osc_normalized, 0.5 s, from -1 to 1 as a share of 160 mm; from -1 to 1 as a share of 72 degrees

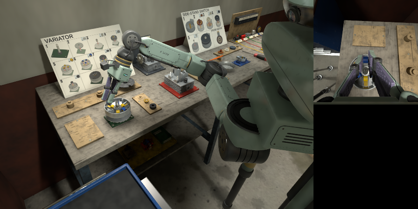R 702 -197 968, 32 38 -87, 76 -64 0, 13. Base. Camera 405 413 1449, 13 -78 -62, -98 -18 2

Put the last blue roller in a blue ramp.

[-0.002, 0.001, -0.186, 0.000, 0.000, 0.014, 0.86, 0.000, 0.000, 0.000]
